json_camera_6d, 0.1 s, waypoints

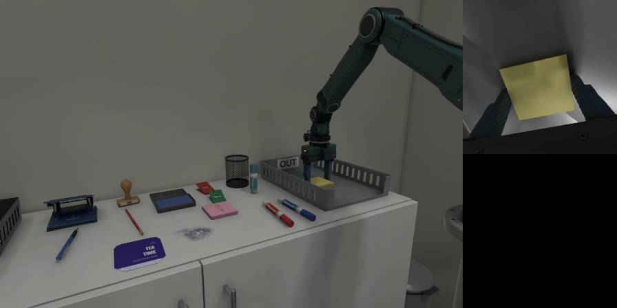R 290 87 947, 3 97 23, 91 -12 40, 75. Camera 328, -3 -97 -23
{"arm": {"position": [0.290, 0.087, 0.947], "rotation": [-0.422, -0.198, 0.885, 0.906, -0.120, 0.405], "gripper": 0.075}}

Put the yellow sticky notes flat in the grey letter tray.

{"arm": {"position": [0.290, 0.088, 0.948], "rotation": [-0.414, -0.200, 0.888, 0.910, -0.122, 0.397], "gripper": 0.090}}
